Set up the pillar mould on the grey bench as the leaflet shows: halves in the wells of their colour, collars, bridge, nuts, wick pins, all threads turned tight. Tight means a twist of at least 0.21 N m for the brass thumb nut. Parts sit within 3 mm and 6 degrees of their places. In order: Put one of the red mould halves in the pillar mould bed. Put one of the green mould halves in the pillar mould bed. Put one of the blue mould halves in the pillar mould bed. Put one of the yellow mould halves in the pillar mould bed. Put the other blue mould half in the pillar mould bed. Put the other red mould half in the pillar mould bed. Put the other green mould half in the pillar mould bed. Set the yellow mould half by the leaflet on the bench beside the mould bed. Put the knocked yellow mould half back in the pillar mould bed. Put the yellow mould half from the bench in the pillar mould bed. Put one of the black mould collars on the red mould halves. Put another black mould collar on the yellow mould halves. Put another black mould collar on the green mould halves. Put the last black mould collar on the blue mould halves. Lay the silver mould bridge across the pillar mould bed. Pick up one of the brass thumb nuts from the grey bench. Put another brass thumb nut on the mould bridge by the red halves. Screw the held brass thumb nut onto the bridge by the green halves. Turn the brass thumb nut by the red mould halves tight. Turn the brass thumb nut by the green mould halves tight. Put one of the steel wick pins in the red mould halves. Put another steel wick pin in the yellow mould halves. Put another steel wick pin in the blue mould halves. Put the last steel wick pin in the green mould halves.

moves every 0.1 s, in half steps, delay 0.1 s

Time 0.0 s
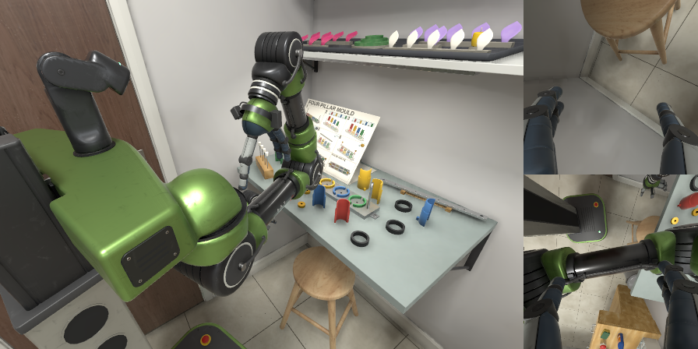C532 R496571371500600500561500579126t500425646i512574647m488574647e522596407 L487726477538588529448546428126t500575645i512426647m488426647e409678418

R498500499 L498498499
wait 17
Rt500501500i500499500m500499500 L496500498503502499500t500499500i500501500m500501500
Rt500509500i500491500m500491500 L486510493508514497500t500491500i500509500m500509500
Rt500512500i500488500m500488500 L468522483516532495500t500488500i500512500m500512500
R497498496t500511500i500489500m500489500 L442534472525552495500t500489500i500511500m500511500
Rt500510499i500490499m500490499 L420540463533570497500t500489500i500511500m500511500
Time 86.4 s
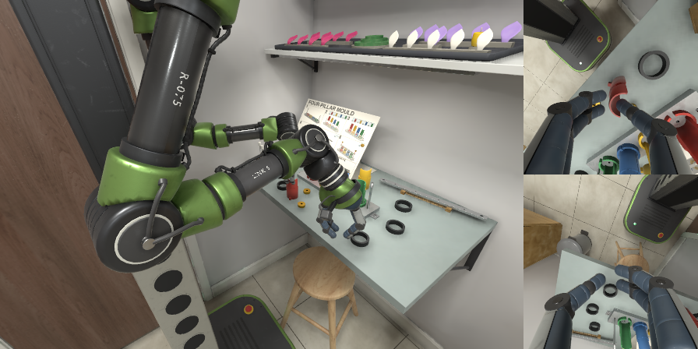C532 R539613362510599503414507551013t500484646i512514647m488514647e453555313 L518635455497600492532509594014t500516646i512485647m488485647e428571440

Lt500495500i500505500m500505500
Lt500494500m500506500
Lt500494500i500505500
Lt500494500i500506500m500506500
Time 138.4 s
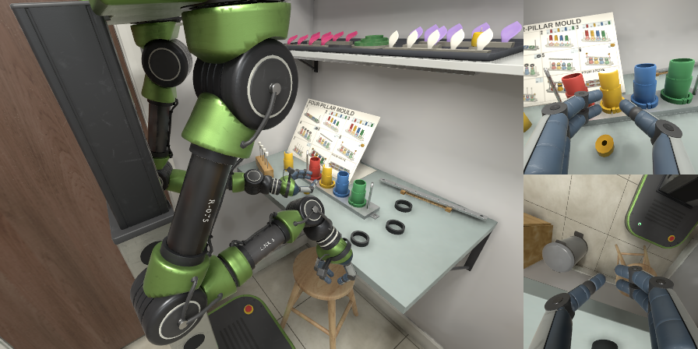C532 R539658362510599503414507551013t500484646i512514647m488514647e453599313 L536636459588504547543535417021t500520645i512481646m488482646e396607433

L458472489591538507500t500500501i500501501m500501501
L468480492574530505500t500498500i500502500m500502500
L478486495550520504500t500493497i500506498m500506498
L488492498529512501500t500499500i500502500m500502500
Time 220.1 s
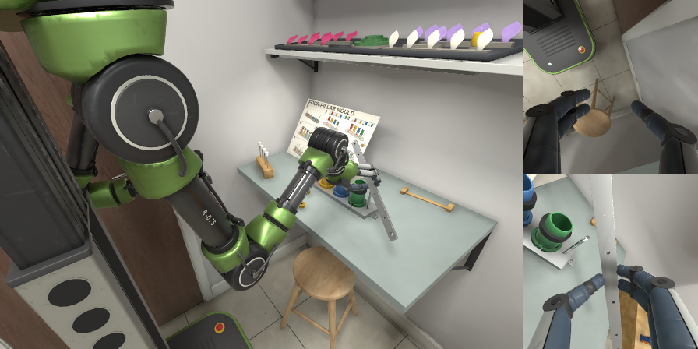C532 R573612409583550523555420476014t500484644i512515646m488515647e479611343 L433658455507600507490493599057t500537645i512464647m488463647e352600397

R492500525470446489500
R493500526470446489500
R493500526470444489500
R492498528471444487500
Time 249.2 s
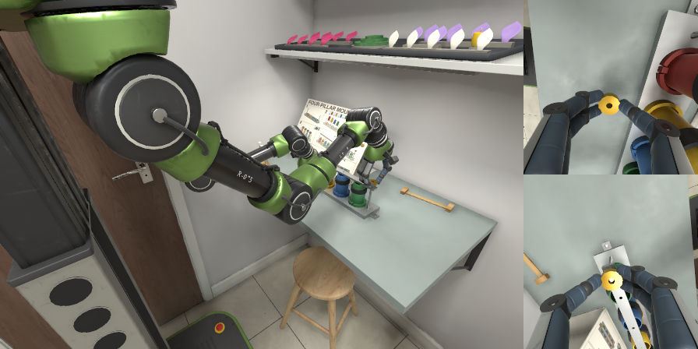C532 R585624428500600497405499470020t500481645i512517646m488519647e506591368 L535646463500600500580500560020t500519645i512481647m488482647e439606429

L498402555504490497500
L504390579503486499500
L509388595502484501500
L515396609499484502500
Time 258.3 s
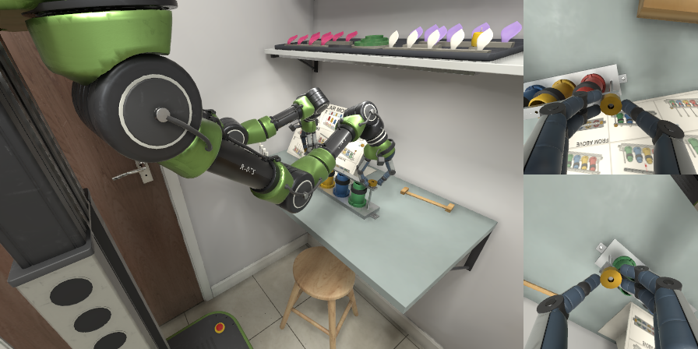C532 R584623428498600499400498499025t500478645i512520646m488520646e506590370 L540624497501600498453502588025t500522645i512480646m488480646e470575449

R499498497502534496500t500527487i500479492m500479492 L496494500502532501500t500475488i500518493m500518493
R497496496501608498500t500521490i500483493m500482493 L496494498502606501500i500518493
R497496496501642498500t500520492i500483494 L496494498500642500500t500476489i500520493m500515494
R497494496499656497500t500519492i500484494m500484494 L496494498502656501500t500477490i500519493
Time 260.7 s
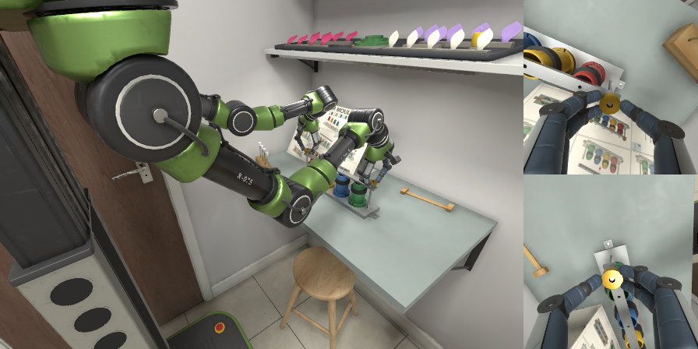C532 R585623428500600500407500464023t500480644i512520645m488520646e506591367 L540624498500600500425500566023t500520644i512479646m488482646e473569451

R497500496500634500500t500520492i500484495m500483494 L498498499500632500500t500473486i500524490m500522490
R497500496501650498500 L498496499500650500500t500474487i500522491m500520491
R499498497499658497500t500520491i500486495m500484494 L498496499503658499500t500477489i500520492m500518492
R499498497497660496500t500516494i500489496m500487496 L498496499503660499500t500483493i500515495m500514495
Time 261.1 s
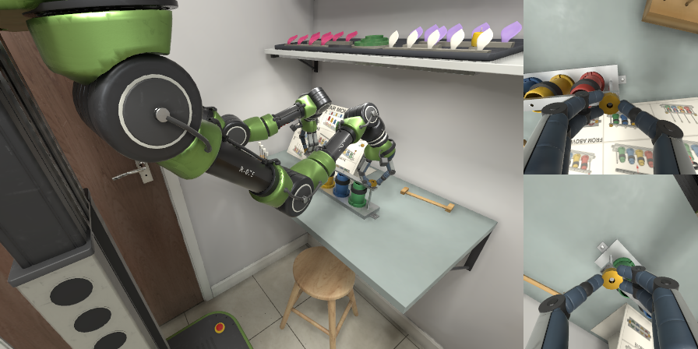C532 R585624428499600501405498532018t500482643i512517645m488518645e509584375 L540624498499600498484502599018t500518643i512482645m488485645e464584447

R498498499496660498500t500505498i500496499m500496499 L498496499504660497500t500494498i500505499m500505499
R499498497496644498500t500499500i500501500m500501500 L498496499504644497500t500501500i500499500m500499500
R499498497496564498500t500497500i500502500m500502500 L498496499504564497500t500502500i500498500m500498500
R499498497498470499500i500502500m500503500 L497496501502470496500i500497500m500497500
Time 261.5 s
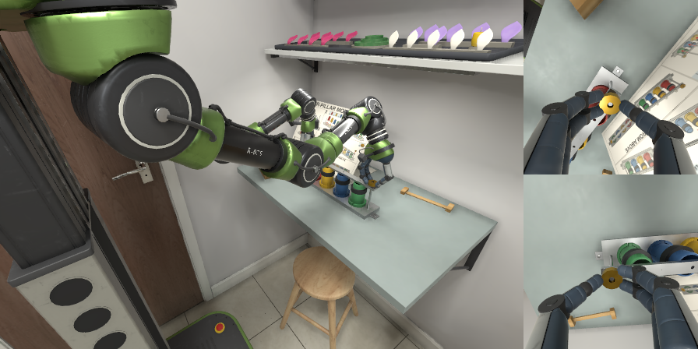C532 R584624428500600501460499592021t500480643i512518645m488519646e516569383 L540624497499600499562501579022t500521644i512481646m488484645e455591446

R499498497498394499500 L497498501501394498500
R499498497500358500500 L498498499501358498500
R497496496498346499500 L498496499503346499500m500501499
R497496496499342497500t500496502i500499501m500498501 L498494499503342499500t500504502i500502501m500498501
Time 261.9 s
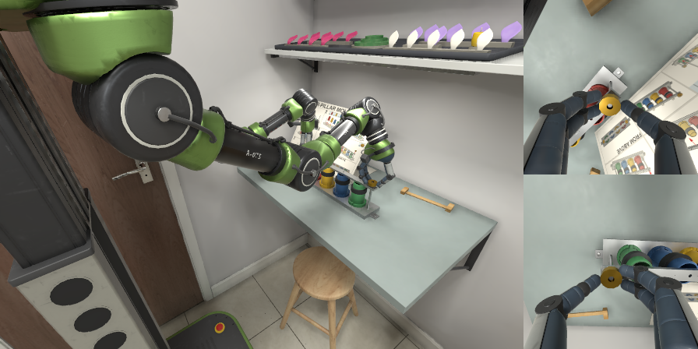C532 R585624428499600501420499560026t500478643i512520645m488521646e510582376 L540624498500600498516502599025t500522643i512479646m488480646e461586446

R499496497499342497500t500507499i500493499m500493499 L498494499504340502500t500492498i500508498m500507498
R501498498502358496500t500520492i500483494m500483494 L497496501504356502500t500480492i500517494m500516495
R502498496502438496500t500532484i500476489m500476489 L497496501504438502500t500468484i500524489m500525489
R500498496502532496500t500528486i500478490m500479491 L496496500502532501500t500471486i500522491m500522491
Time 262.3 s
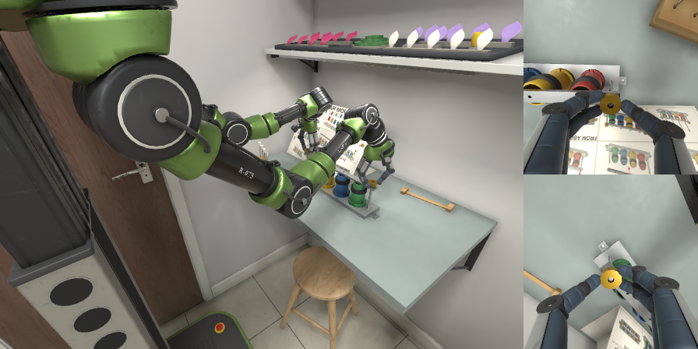C532 R585624428499600499402498483020t500480643i512518645m488517645e506590368 L540624498500600499438501578020t500520643i512483645m488483645e472572450

R498496495501606498500t500523490i500480492m500482493 L496496498500606500500
R497496496499642497500t500521491i500481493 L496496500502642501500t500474488m500519492
R497496496499656497500t500516494i500486495m500486495 L496496500502656501500t500476489i500521491m500518493
R497496496497660496500t500513495i500488496m500489496 L496496498503660499500t500482493i500516494m500513495
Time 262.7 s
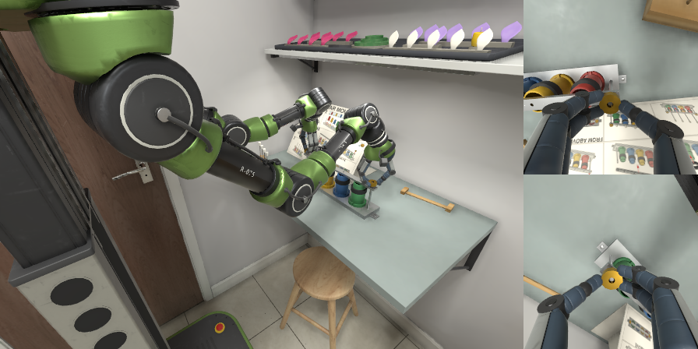C532 R585624428498600501405498533020t500481643i512517645m488517645e509584375 L541624498500600498484502599018t500519643i512482645m488485645e463584446

R497496496497660496500t500505499i500496499m500496499 L496496498503662499500t500494498i500506499m500505499
R498496495496644498500t500499500i500501500m500501500 L496494500504646497500t500501500i500499500m500499500
R498494495496562498500t500499500i500502500m500502500 L497494501504564497500t500501500i500498500m500498500
R500496496496470498500m500502500 L496496503504470497500t500501500i500497500m500497500
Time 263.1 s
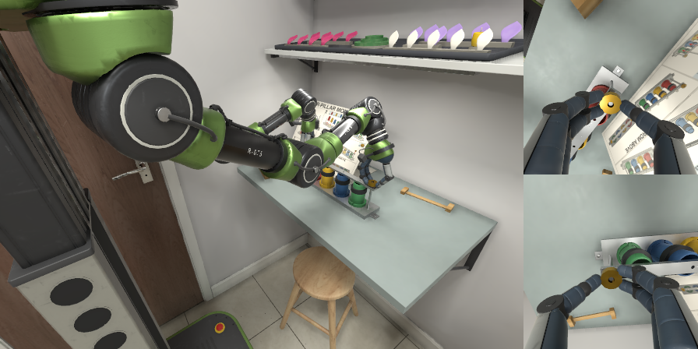C532 R585624428500600501453499588022t500479644i512518645m488518645e515572381 L540624497498600499556502583021t500521644i512482646m488484645e456590446

R499496497498394499500 L497496501502396496500
R497498496500360500500 L498496499501360498500
R497496496498346499500t500500499 L498496499503346499500t500500499m500501499
R498496495499342497500t500496502i500502501m500499501 L500496500504342500500t500504502i500502501m500498501
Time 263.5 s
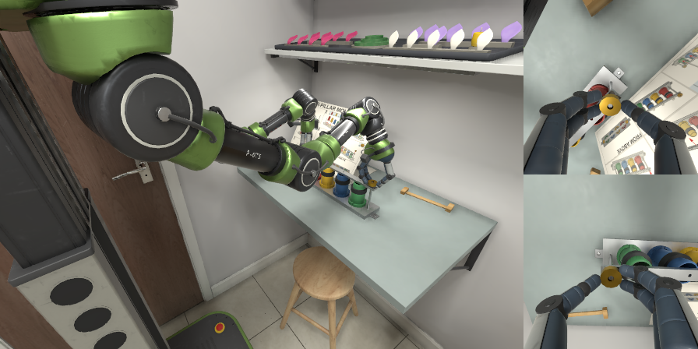C532 R585624428499600501420499561025t500478644i512520646m488520645e510582376 L540624498500600498516502599026t500522644i512479646m488480646e462586446

R499498497499340497500t500508498i500493498m500493498 L497496501504340502500t500491498i500508498m500507498
R499498497500358496500t500522492i500483494m500484494 L497496501504356502500t500478492i500518494m500516495
R501498498500440496500t500532484i500475489m500476489 L495496502504438502500t500468484i500524489m500525490
R499496497502534496500t500527486i500478491m500478491 L497496501502532501500t500473486i500521491m500521491
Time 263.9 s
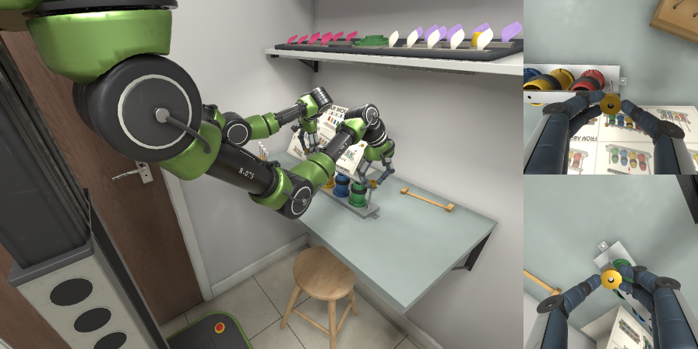C532 R585624428499600499401499490020t500480643i512518645m488517645e506590369 L540624498500600499444501583020t500520644i512483645m488483645e470575449

R497496496501606498500t500525488 L498494499500606500500t500475488m500520492
R497496496501642498500t500523489i500479492m500479492 L498494499500642500500t500477490i500519492m500518493
R497496496499654497500t500522490i500481492m500481492 L498494499503656499500t500479491i500518493
R497496496499658497500t500517493i500486495m500486495 L498494499504658497500t500484494i500514495m500513496
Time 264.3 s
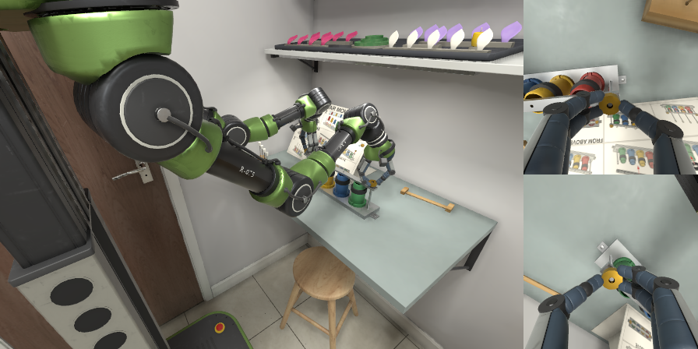C532 R585624428499600500403499522018t500482643i512517645m488516645e507587373 L540624498500600498474502596018t500519643i512483645m488484645e466581447

R497496496498660499500t500506498i500495498m500495498 L498494499504660497500t500494498i500505499m500504499
R498496495496644498500t500499500i500501500m500501500 L498494499504644497500t500500499i500499500m500499500
R500494496496564498500t500498500i500502500m500502500 L500494500504562497500t500501500i500498500m500498500
R500496496496470498500i500502500m500502500 L499494502502468496500t500501500i500497500m500497500
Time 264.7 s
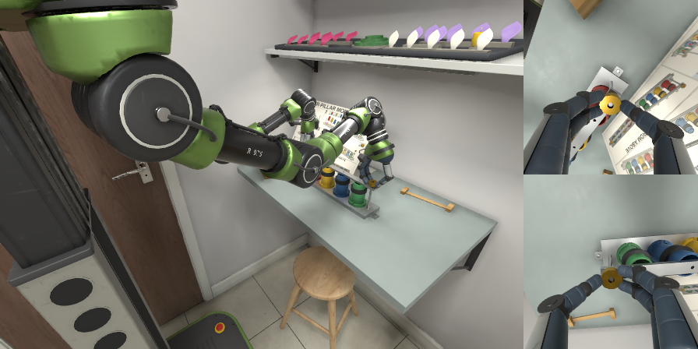C532 R585624428499600502453498588020t500480643i512518645m488517645e515572381 L540624497498600499556502583021t500521644i512483646m488483646e456591446

R499496497498396499500 L497496501501394498500t500501500
R497498496498360499500m500501500 L496496498501358498500m500500499
R497496496498346499500 L499496497503346499500t500499500
R497498496499342497500t500502500i500498500m500499500 L498496499503340499500t500497499i500501499m500502499
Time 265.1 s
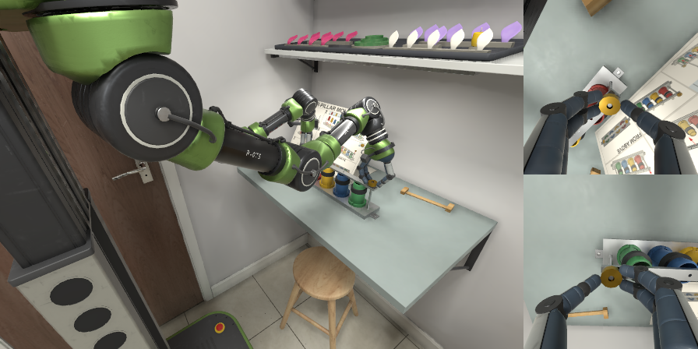C532 R585624428499600501421499561025t500478643i512520645m488519645e510582376 L540624498500600498516502599025t500522644i512480646m488480645e461586446

R499498497499340497500t500502500 L497498501504340502500t500496499
R499498497502348496500t500502499 L496496500504348502500t500496499
R501496498502390496500t500503499 L494496499503390504500i500501500m500501500
R501496498502438496500 L492494498503436504500t500496499
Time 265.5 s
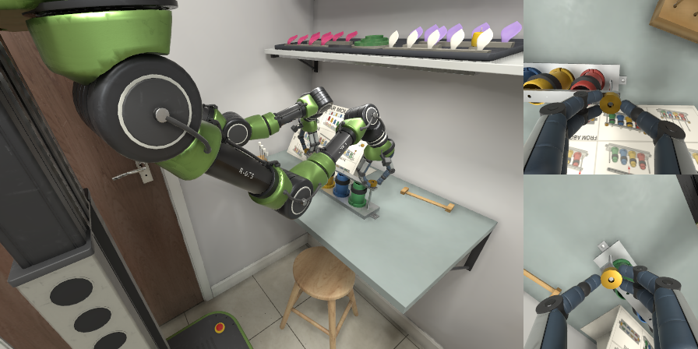C532 R585624428499600500402499480023t500479643i512520646m488519645e506591368 L540624498501600499436501577023t500521644i512480645m488482645e472571450

Ri500498499 Lt500496499
Rt500502499 L495496497t500496499i500502500
Li500503500
Ri500496498 Lt500496499
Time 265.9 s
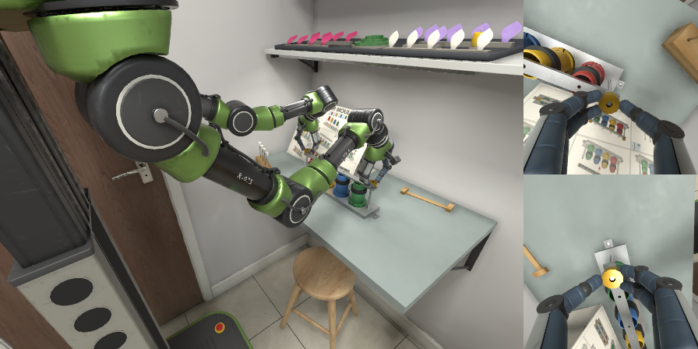C532 R585624429500600500407500463022t500480643i512521646m488519645e506592366 L540624498499600500423499564023t500520643i512480646m488481645e474568451

R497498496500508500500t500501501i500497499m500498500 L496498498500508500500t500498501m500501501
R498498495500548500500t500512496i500488496m500488496 L499498497499550497500t500490497i500509497m500508498
R498498495500596500500t500524490i500479493m500479492 L499498497499596497500t500482493i500516494m500515495
R498500495500632500500t500528486i500477491m500476490 L499500497498634499500t500480491i500518493m500516494
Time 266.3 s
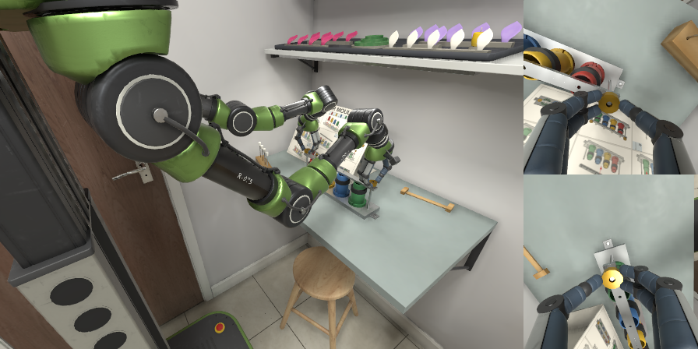C532 R585624428500600500403500475020t500481643i512519645m488518645e506591368 L540624498500600499432500573021t500519644i512480646m488482645e471573450

R498498495498650499500 L496498498502652501500t500478490i500519493m500515494
R498498495499656497500t500525487i500480492m500479491 L496498498503658499500t500478490i500519493m500515494
R497498496499660497500t500519492i500486495m500485494 L497496496503660499500t500483493i500515495m500512496
R497498496497660496500t500506498i500495499m500495499 L496496498504660497500t500494498i500505499m500504499
